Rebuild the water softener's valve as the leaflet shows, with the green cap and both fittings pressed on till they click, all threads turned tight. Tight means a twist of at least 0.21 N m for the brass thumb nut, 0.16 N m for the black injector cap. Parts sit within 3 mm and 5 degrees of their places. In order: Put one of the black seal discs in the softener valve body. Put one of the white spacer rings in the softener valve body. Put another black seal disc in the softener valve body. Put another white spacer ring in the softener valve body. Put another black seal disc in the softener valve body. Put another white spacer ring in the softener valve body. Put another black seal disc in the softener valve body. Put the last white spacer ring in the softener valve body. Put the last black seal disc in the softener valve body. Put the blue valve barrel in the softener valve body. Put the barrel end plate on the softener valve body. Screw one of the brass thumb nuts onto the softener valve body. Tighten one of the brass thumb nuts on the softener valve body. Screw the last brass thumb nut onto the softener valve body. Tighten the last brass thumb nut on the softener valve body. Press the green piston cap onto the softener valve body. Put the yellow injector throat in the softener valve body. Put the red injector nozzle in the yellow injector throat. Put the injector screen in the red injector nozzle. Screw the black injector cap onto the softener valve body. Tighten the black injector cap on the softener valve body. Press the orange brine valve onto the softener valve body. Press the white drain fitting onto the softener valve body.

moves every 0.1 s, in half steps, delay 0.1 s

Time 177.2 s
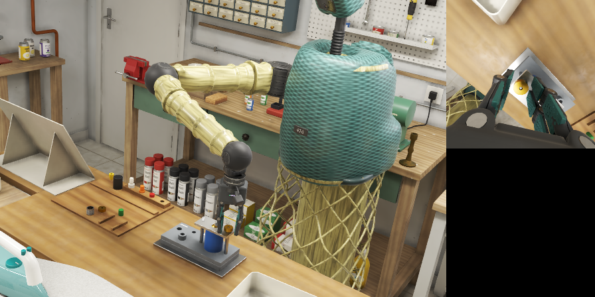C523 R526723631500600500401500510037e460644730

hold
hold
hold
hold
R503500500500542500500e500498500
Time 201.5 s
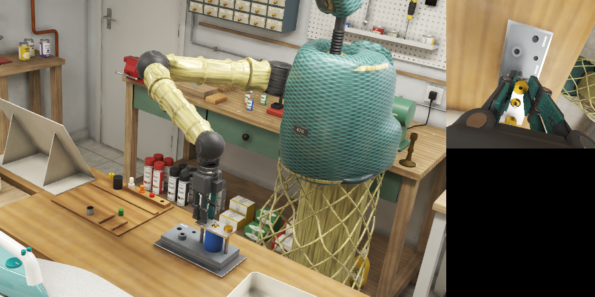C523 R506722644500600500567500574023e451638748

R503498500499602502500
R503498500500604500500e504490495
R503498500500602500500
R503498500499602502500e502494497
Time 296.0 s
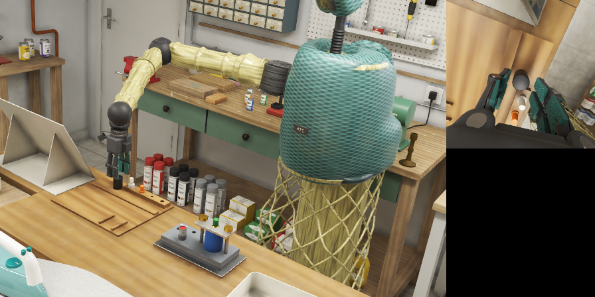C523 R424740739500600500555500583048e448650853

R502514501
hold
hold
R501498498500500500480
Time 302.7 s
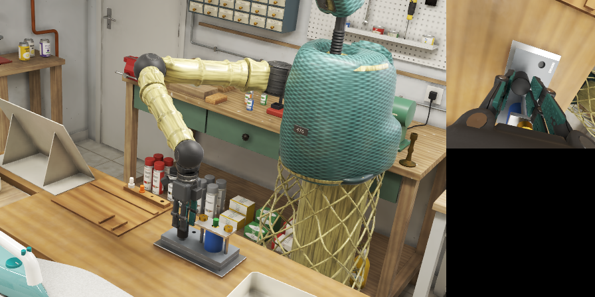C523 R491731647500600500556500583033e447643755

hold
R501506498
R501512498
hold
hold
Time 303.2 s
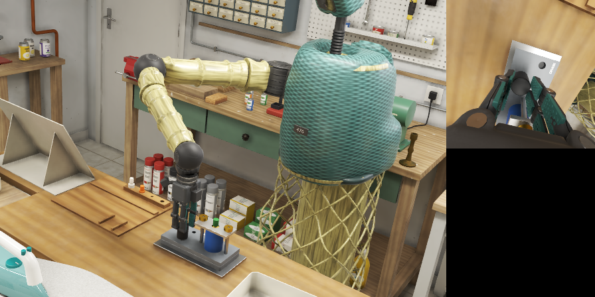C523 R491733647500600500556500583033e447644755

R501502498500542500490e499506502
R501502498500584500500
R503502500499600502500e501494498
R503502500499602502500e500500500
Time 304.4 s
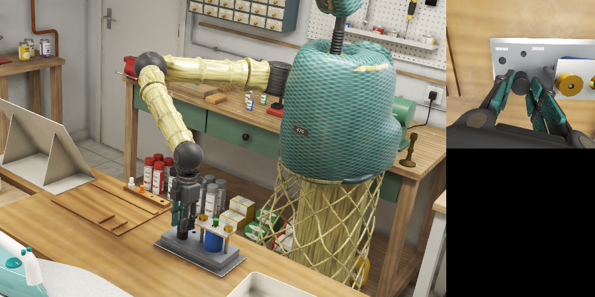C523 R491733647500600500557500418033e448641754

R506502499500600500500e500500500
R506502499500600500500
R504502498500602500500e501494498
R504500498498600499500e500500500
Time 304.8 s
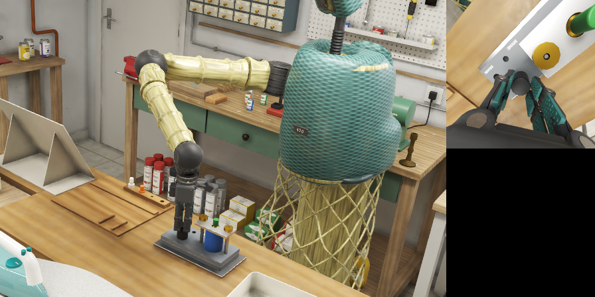C523 R491733647499600500485500401033e448639754

R504500498498600499500e500498500
R504500498498594499500
R505500496498558499500e501496498
R505500496500522500500
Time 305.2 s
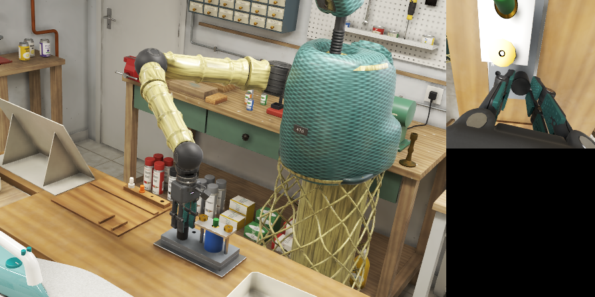C523 R491733648500600500425500434033e448638753

hold
hold
R504500498498498499510
R504500498498498499507
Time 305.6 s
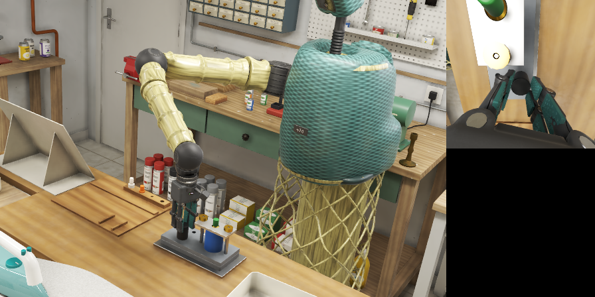C523 R491733648500600501422500438033e449638753

hold
hold
R500500500500498500500
R500500500500490500500
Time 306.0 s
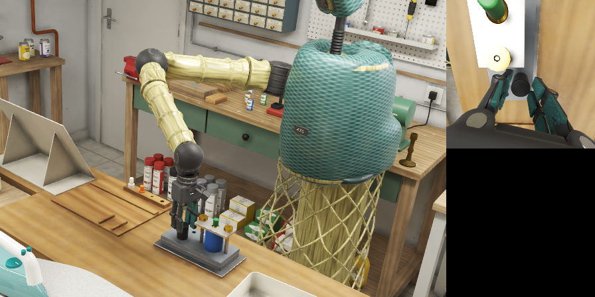C523 R491733647500600500422500437040e449638753

R500498500500474500500e499504502
R500498500500442500500e499506502
R499500502500414500500e498508503
R500500500500402500500e498508503
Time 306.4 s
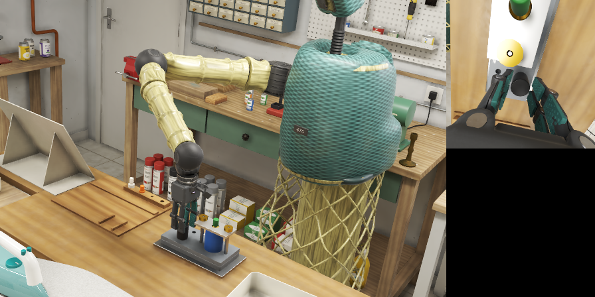C523 R491733647500600500439500421040e448639753

R500500500500400500500e498510503
R500500500500398500500
R500498500500398500500e499504502
R501498498500398500500e498510503
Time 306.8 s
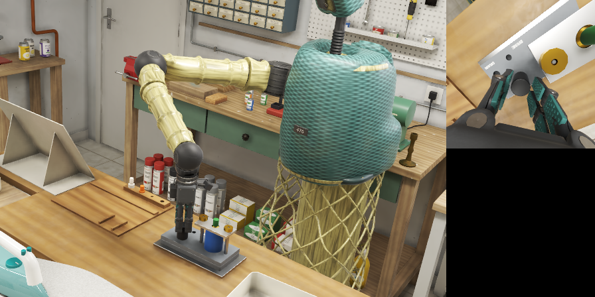C523 R491733647500600500519500402040e448640754

R503500500500398500500
R500500500500400500500e499506502
R500498500500400500500e498510503
R502500501500398500500e499508502
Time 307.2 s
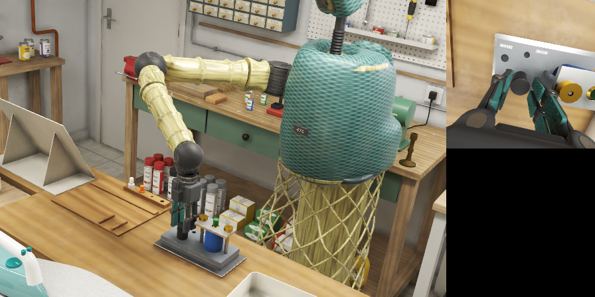C523 R491733647500600500582500443040e448642754

R503500500500400500500e499506502
R501500498500398500500
R500500500500398500500e499506502
R500500500500398500500
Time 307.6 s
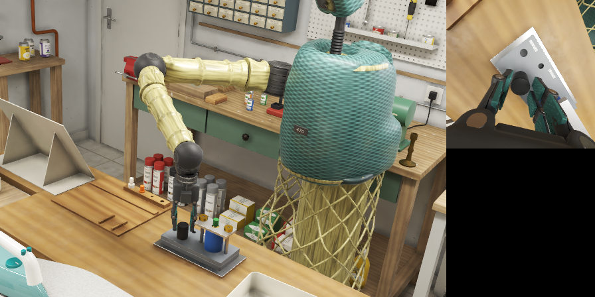C523 R491733647500600500599500516040e447643755

R500500500500400500500e499506502
R501498498500400500500e499506502
R503500500500400500500e499506502
R500500500500398500500e499506502
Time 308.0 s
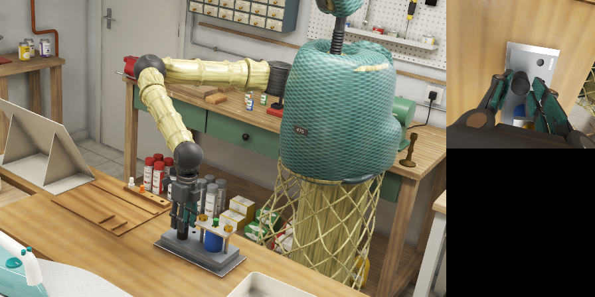C523 R491733647500600500560500580040e447644755

R500500500500400500500
R500500500500400500500e500502500
R501498498499398502500e499508502
R502500501500400500500
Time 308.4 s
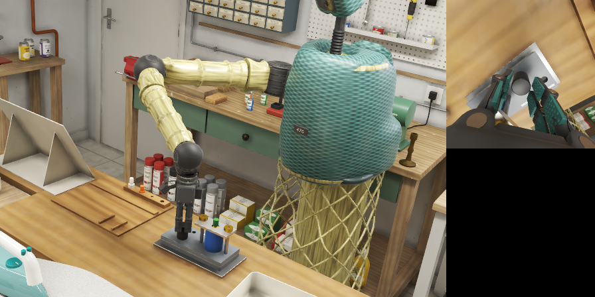C523 R491733647500600500497500600040e447645755

R502500501500400500500e500502500
R500500500500400500500e499510502
R500500500500398500500
R500500500500400500500e500502500
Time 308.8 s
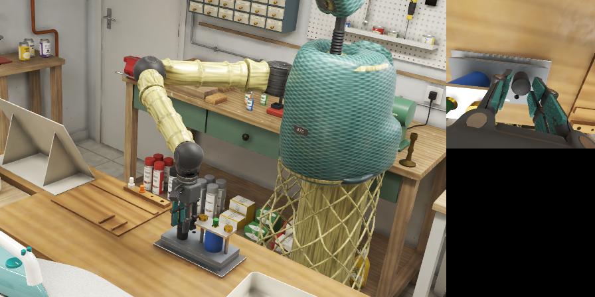C523 R491733647500600500422500563040e447646755

R503500500500400500500e499510502
R502500501500398500500
R500500500500406500500e500500500
R501498498500442500500
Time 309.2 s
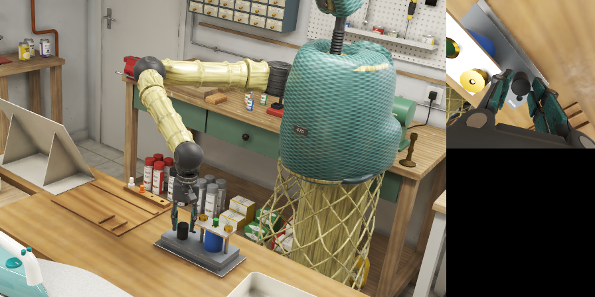C523 R491733647500600500400500492040e447646756

hold
hold
R500500500500500500484
hold
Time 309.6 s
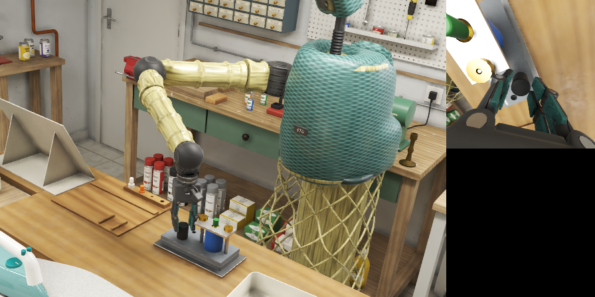C523 R491733647500600500403500475040e447646756

hold
R502500501
hold
hold
R502500501500544500500e500500500
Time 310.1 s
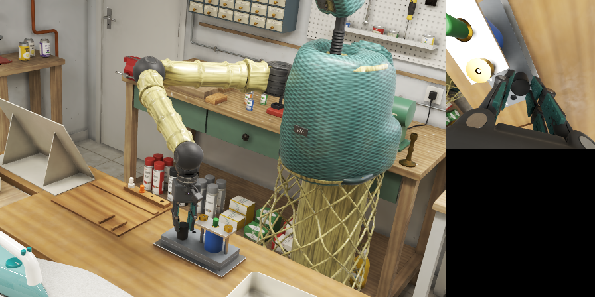C523 R491733647500600499403500474033e447646756

R502500501500588500500e500498500
R502500501500602500500e500498500
R502500501500604500500e500500500
R502500501500604500500
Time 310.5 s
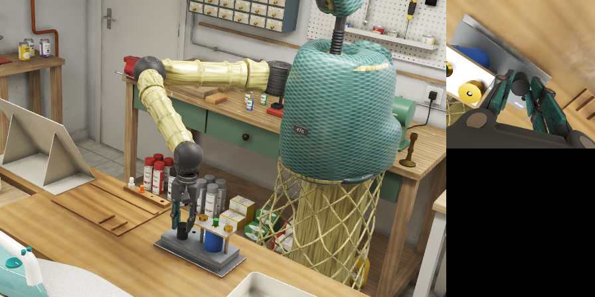C523 R491733647500600499406500534033e447646756

R503500502500604500500e500498500
R504500501500604500500
R504500501500604500500e500498500
R504500501500604500500e500500500
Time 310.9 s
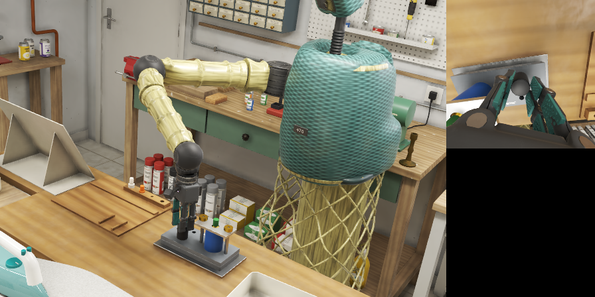C523 R491733647500600500449500586033e447645755

R504500501500606500500e500500500
R504500501500604500500
R504500498500604500500e500498500
R504500498500604500500
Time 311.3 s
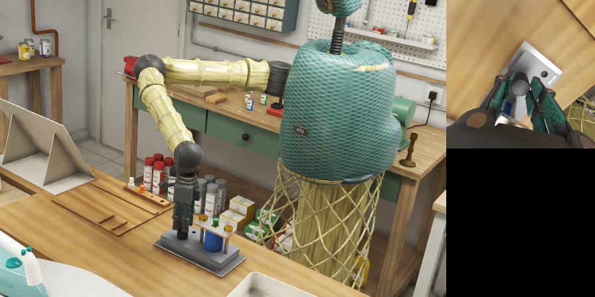C523 R491733648499600500533500594033e447644755

R504500498498604499500e500498500
R504498498498604499500e500498500
R504498498500604500500e500500500
R504498498500604500500
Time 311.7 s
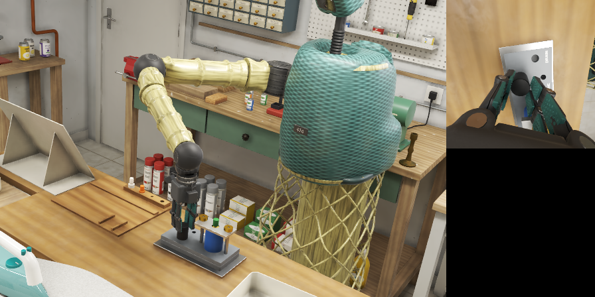C523 R491733648500600500586500552033e447644755

R502498497499604502500e501494498
R502498497499604502500
R502498497499604502500e501494498
R502498497499604502500e500498500
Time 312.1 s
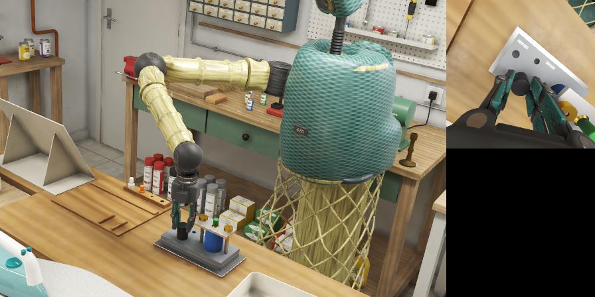C523 R491733648500600500594500467033e448642755

R502498497499604502500
R501498498499604502500e501494498
R501498498499604502500
R500498497500604500500e502492497
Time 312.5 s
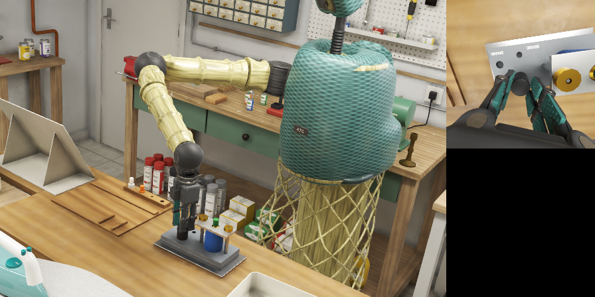C523 R491733648500600500543500410033e448641754

R500498497500602500500e501494498
R501498498500602500500e501494498
R500498500500604500500e502492497
R500498500500602500500e502492497
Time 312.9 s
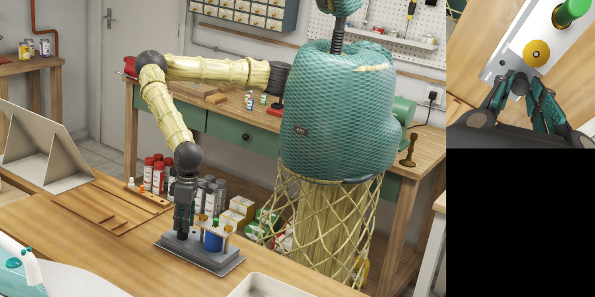C523 R491733647500600500467500406033e448640754

R500498500500596500500e501494498
R500496500500560500500
hold
hold
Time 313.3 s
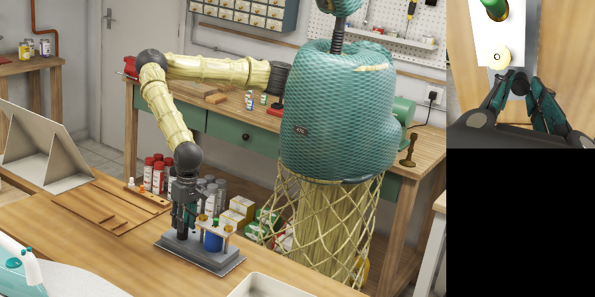C523 R491733647500600500422500437033e448639754

R502496501502500501500
hold
R502496501500500500510
R502496501500500500507
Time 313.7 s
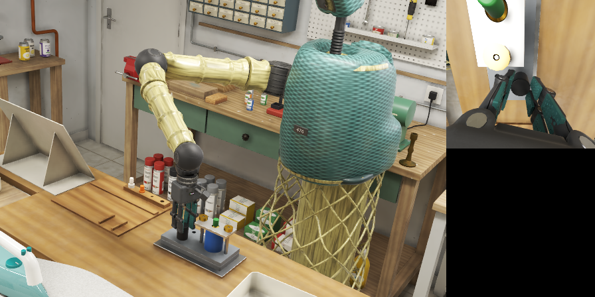C523 R491733647500600500422500437033e448638753

hold
hold
R500502500
R500502500500490500500
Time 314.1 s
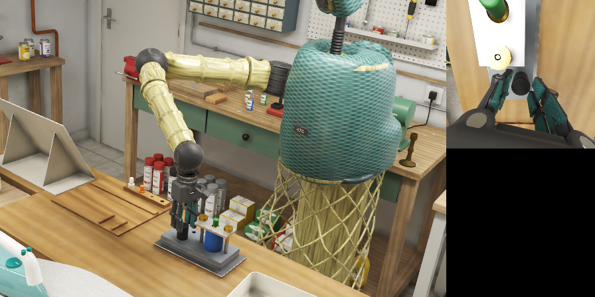C523 R491733647500600500422500437040e448638754

R500504500500474500500e499506502
R500502500500442500500e498510503
R500500500500414500500e498510503
R500500500500402500500e498508503
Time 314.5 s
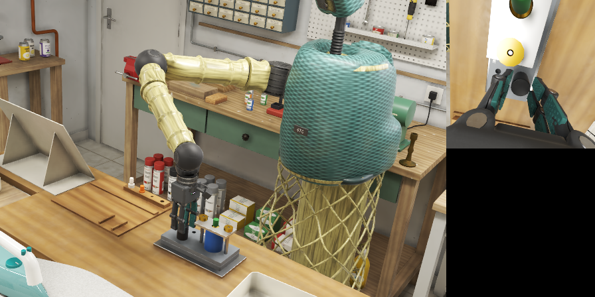C523 R491733647500600500446500416040e448639754

R501500498500400500500e499504502
R501500498500398500500e499504502
R501498498500398500500e499506502
R500498500500400500500e499506502
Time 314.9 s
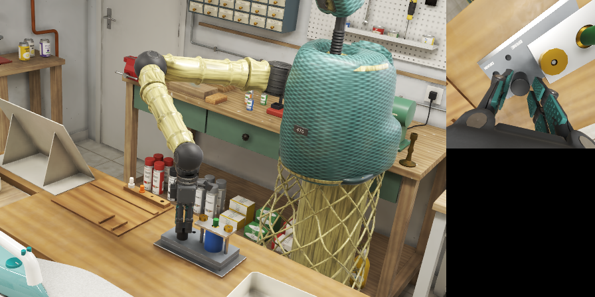C523 R491734647500600500519500402040e448641754

R500500500500400500500e499506502
R502500501500400500500e499506502
R502500501502400501500e499504502
R500500500502398501500e499504502
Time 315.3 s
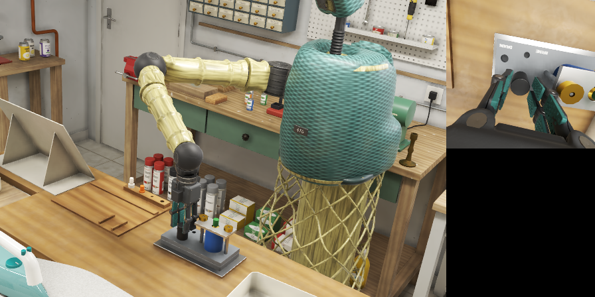C523 R491733647500600500582500442040e448642755

R501500498500398500500e499506502
R501500498500400500500e499506502
R502500501500400500500e499506502
R502500501500398500500e499506502
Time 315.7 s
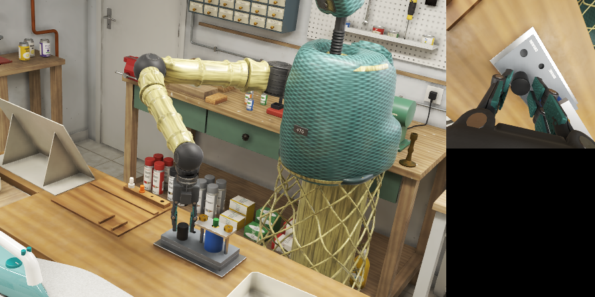C523 R491733647500600500599500515040e447643755

R501500498500398500500e499506502
R501498498500400500500
R500500500500400500500e500502500
R500498500500400500500e499508502
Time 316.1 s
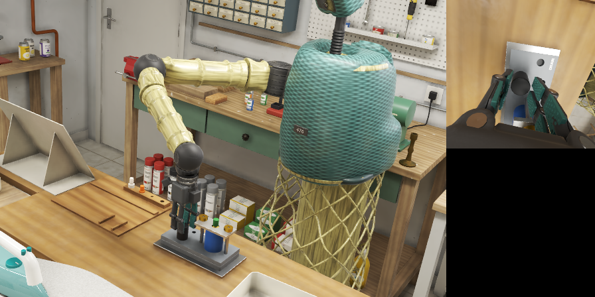C523 R491734647500600500568500574040e447644755

R500500500500400500500e499508502
R500500500500398500500e499506502
R502500501500398500500
R503500500500400500500e500500500
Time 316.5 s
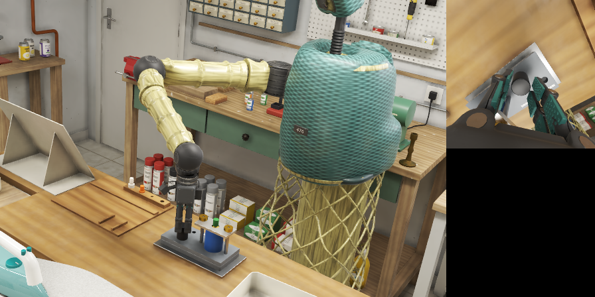C523 R491733647500600500488500599040e447645755

R501500498500400500500e499508502
R500500500500400500500e499508502
R500498500500398500500e500502500
R502500501500400500500e500502500
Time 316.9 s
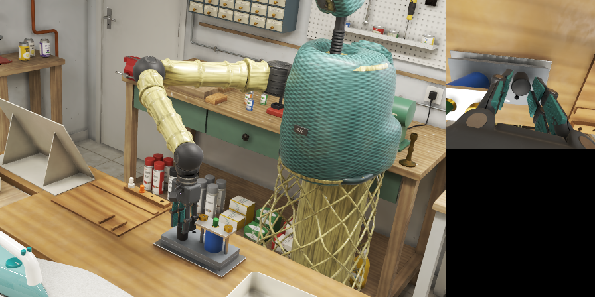C523 R491733647500600500423500563040e447646755

R500500500500400500500e500502500
R500500500500398500500e500502500
R500500500500406500500e500502500
R500498500500442500500
